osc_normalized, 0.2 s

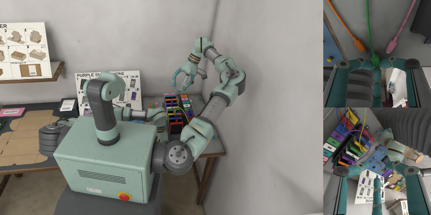R 533 -179 364, -24 34 -91, -49 77 42, 44, tips 0 -30 147, 26 15 146, -26 15 146. L 365 -108 18, -23 -7 -97, 71 -69 -12, 9, tips 0 15 132, 11 -11 132, -6 -4 128. Base. Camera -369 -225 1002, 75 11 -66, 17 -99 2

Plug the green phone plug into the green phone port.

[0.000, 0.000, 0.000, 0.000, 0.000, 0.000, 0.38, 0.000, 0.000, 0.000, 0.000, 0.000, 0.000, 0.000, 0.000, 0.000, 0.037, 0.008, 0.258, 0.001, -0.007, -0.014, 1.00, 0.000, 0.006, 0.003, 0.009, -0.002, 0.006, -0.007, -0.003, 0.006, 0.000, 0.000, 0.000]
